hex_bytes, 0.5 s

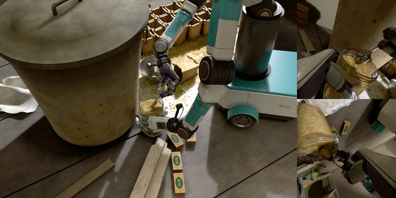R 19 949 926, -36 4 -93, 76 60 -26, 0, tips 15 41 121, 23 53 121, 6 55 122, -8 29 64, -17 31 56. L -35 1078 933, -24 43 87, 96 0 27, 93, tips 11 16 118, 22 -114 112, 4 -102 123, -12 -97 119, -28 -112 91. Camera 1204, -3 72 69, 100 4 0

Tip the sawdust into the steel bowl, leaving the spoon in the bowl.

8007EE80B81A81587BFFF800800800800800800800800800800800800800800800800801800800800800000800800800800800800800800800800800800800800800
